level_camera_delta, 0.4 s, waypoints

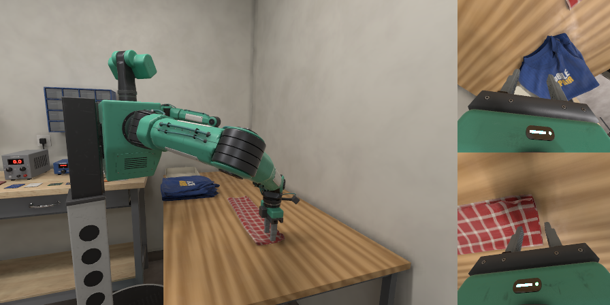R 165 440 784, -2 100 4, 22 4 -97, 46. L -95 223 1426, 0 100 1, -55 0 -84, 60. Base. Camera 477, 0 15 99, 100 -1 0

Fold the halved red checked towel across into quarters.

R504523500 L501501500 B500500500
